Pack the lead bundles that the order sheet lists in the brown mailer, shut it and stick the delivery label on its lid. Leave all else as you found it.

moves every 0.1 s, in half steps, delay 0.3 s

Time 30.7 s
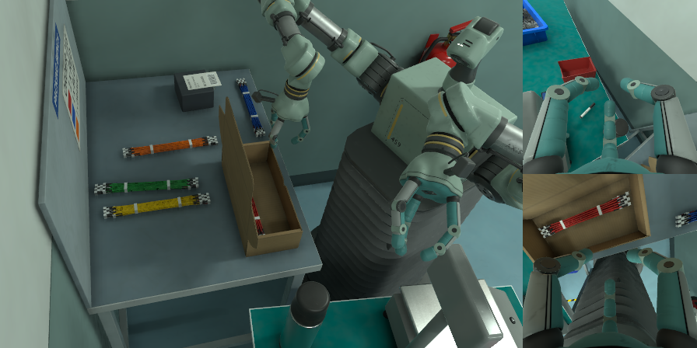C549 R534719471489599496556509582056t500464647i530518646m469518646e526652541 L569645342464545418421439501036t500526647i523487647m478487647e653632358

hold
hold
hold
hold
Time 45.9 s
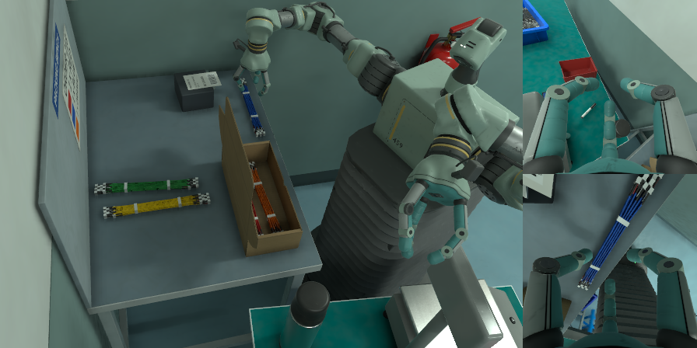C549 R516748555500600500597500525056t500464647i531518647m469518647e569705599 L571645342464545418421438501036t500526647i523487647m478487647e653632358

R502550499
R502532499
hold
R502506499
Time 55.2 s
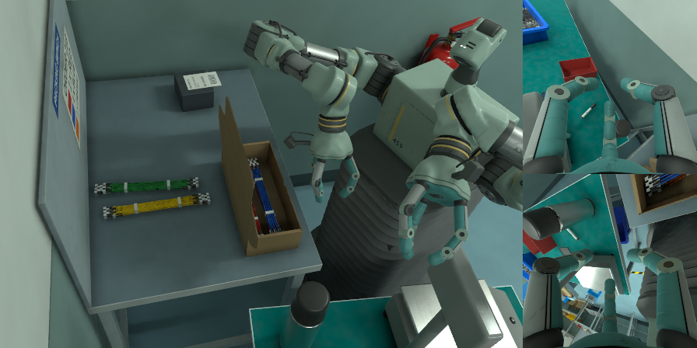C549 R561703410505590456556534576055t500464646i531518647m469518647e520662494 L571645341464545418421438500036t500526647i523487647m478487647e654632358

hold
R503498503
hold
hold
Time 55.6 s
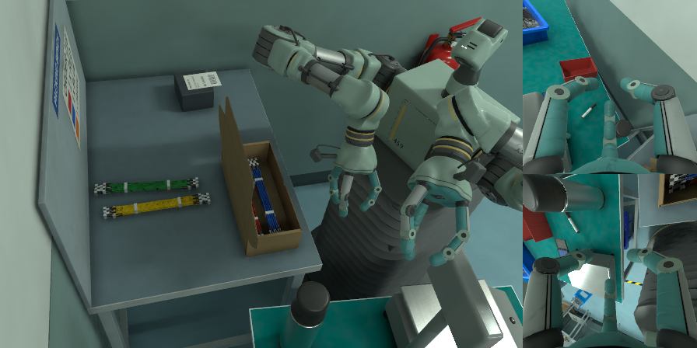C549 R568705406500589455547540579055t500464646i531518647m469518647e523659487 L571645341464545418422438500036t500526647i523487647m478487647e653632358

hold
hold
Re505484506
Re516454517
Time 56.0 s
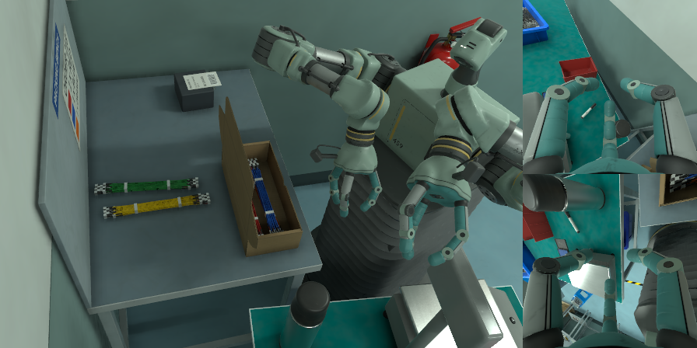C549 R568705406500589454547540579055t500464646i531518647m469518647e523659487 L571645341464545418422438500036t500526647i523487647m478487647e654632358

Re529426526
Re542410529
R501498502500500500500e552404527
Re559404524
Re566406521
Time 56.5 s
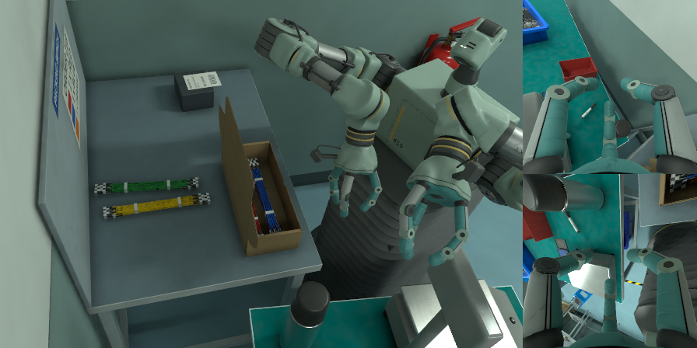C549 R568705406500589455547540579055t500464646i531518647m469518647e527650490 L571645341464545418421438500036t500526647i523487647m478487647e654632358

Re573412515
R500496504e577416511
Re581422505
Re584428502
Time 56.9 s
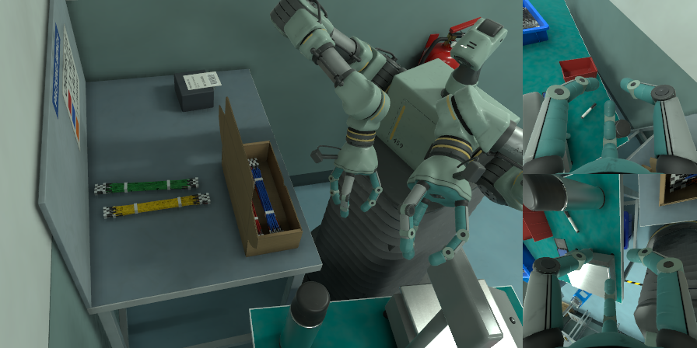C549 R568705406500589455547540579055t500464646i531518647m469518647e537635494 L571645341464545418421438500036t500526647i523487647m478487647e654632358

Re585438494
Re584446491
Re580454488
Re575460486
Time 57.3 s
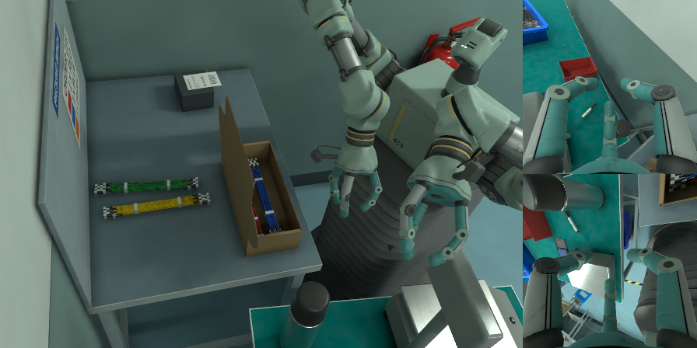C549 R568705406501589455547540579055t500464646i531518647m469518647e551622494 L571645341464545418422438500036t500526647i523487647m478487647e653632358

Re570468484
Re564474482
Re560478482
Re557482481
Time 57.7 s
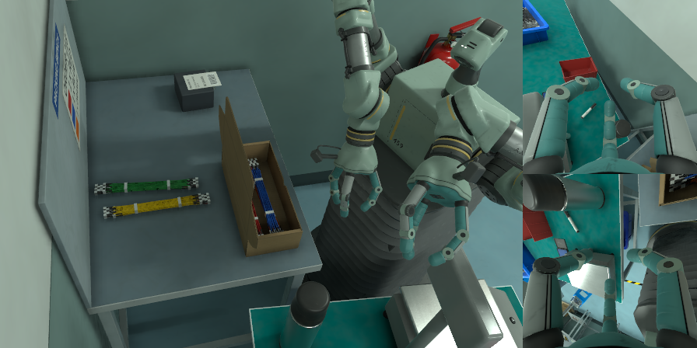C549 R568705406500589455547540579055t500464646i531518647m469518647e564615493 L571645341464545418421438500036t500526647i523487647m478487647e653632358

Re555486480
hold
Re527496488
hold
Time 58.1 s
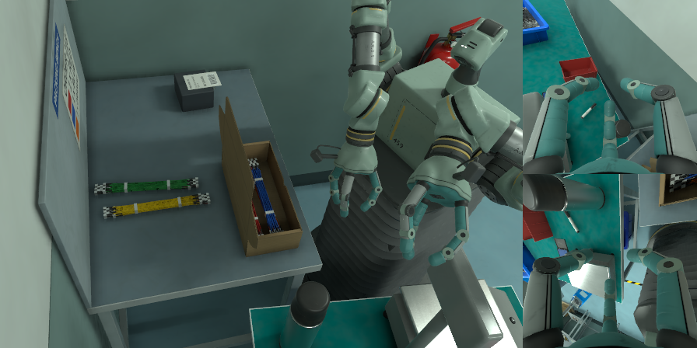C549 R568705406500589455547540579055t500464646i531518647m469518647e573611491 L571645341464545418422438500036t500526647i523487647m478487647e653632358

hold
hold
hold
hold
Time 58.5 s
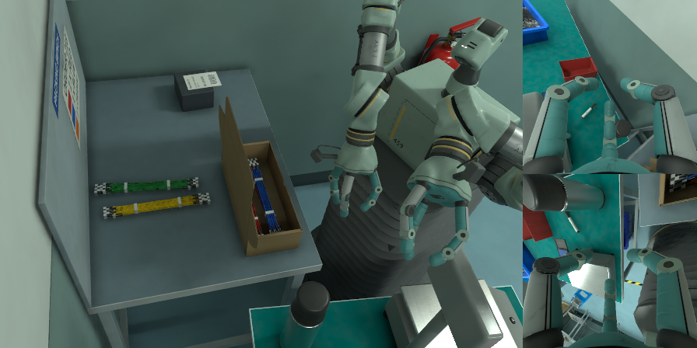C549 R568705406500589454547540578055t500464646i531518647m469518647e577611490 L571645341464545418421438500036t500526647i523487647m478487647e653632358

B500498498
B499491490
B497480478
B495467465
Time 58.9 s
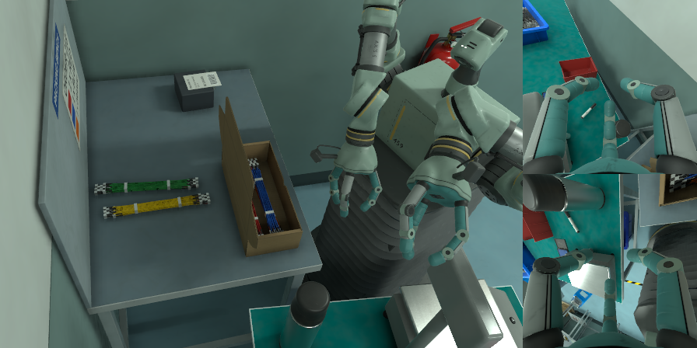C549 R567705406500589455548540578055t500464646i531518647m469518647e577611490 L571645341464545418422438501036t500526647i523487647m478487647e653632358

B493456454
B491447444
B490440437
B489436433
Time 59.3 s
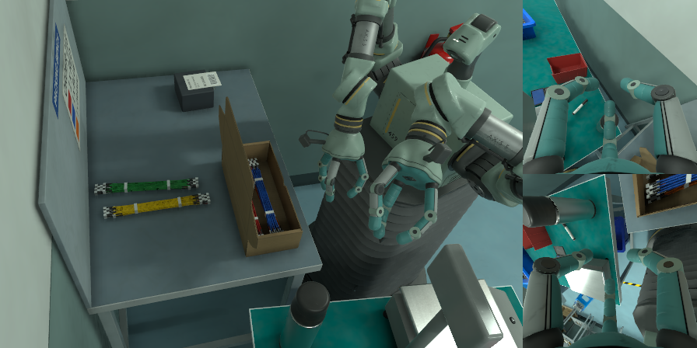C549 R557705424496589455555540574055t500464646i531518647m469518647e574610508 L554646359456545422422438508036t500526647i523487647m478487647e636631369

B488435431
B488436431
B489439434
B490444440
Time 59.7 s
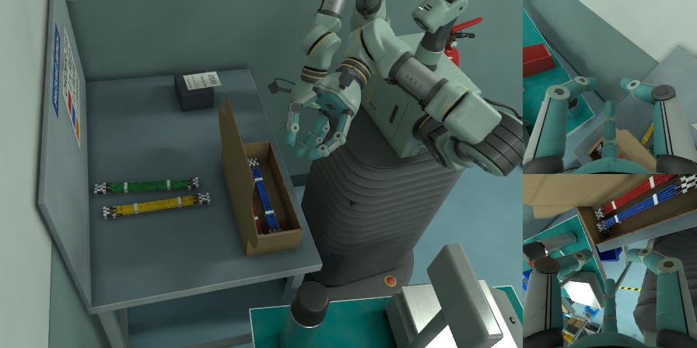C549 R539705467488589456568540562055t500464646i531518647m469518647e572610545 L523645404442545432425438523036t500526647i523487647m478487647e608632396

B491452448
B494461459
B496473471
B498485485
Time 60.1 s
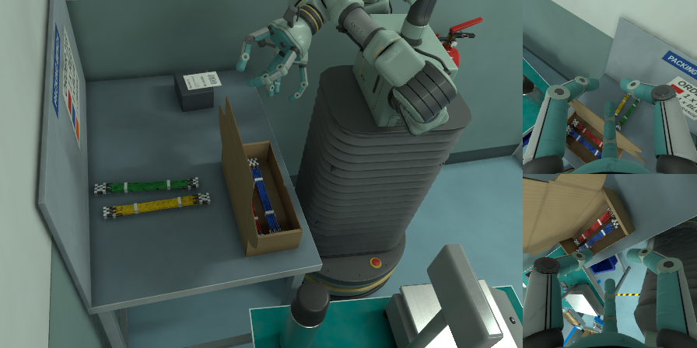C549 R530705509480589459578540549055t500464646i531518647m469518647e577610578 L504645450431545443430438536036t500526647i523487647m478487647e586632426

hold
hold
hold
hold
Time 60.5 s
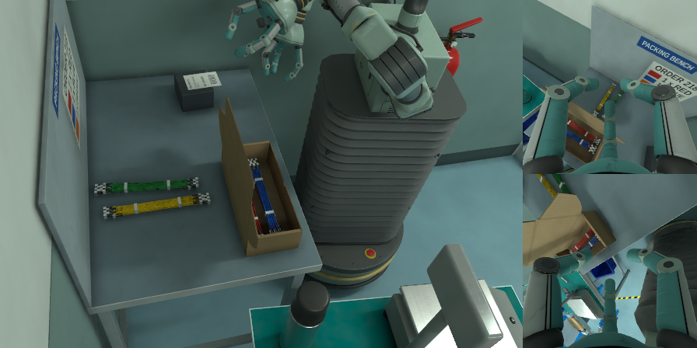C549 R530705522478589460580540544055t500464646i531518647m469518647e579611588 L500645464428545447432438540036t500526647i523487647m478487647e580632436

hold
hold
hold
hold
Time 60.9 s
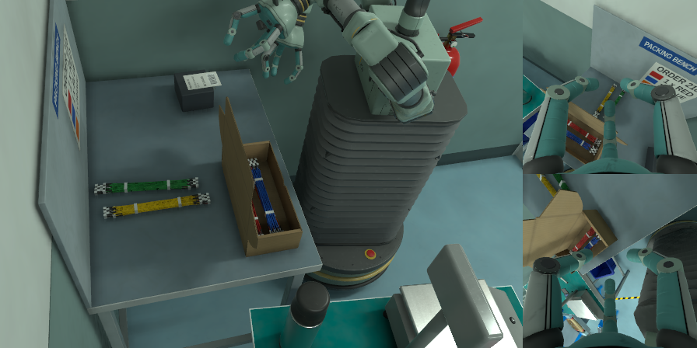C549 R529705520478589460580540544055t500464646i531518647m469518647e579611588 L500645462428545447432438539036t500526647i523487647m478487647e580632436

hold
hold
hold
hold
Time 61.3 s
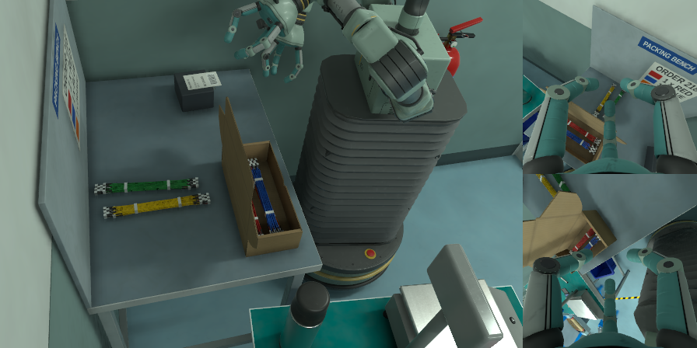C549 R529705521478589460580540544055t500464646i531518647m469518647e579611588 L500645463428545447432438539036t500526647i523487647m478487647e580632436

R477502488503486501500t500504500i496498500m504498500 L508518479507514492500
R447504471503470501500t500505500m504497500 L513540450514528483500
R404510449507448501500t500505500i496498500m504498500 L520572412524546470500
R375514436508434503500t500506498i492495497m508495497 L521594387531556462500
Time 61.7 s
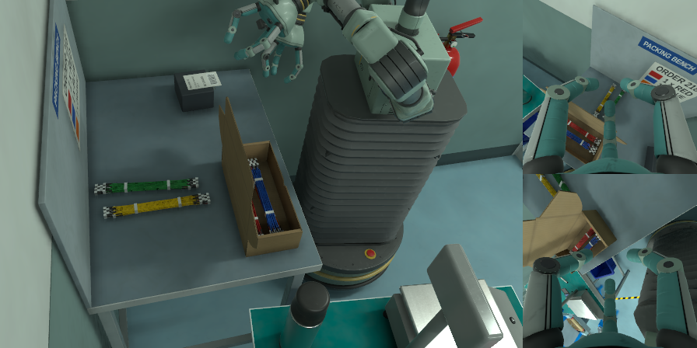C549 R529705521478589460580540545053t500465646i530517647m470517647e579611588 L500646463428546448432438540036t500526647i523487647m478487647e580633435

R363512439508430503500t500501500i499499500m501499500 L522598383533560461500
R367508448508436503500e358630472 L523592391532558464500
R379504460505442502500e381632459 L524584402530558464500
R396508468505448502500e401632446 L525586399531560462500
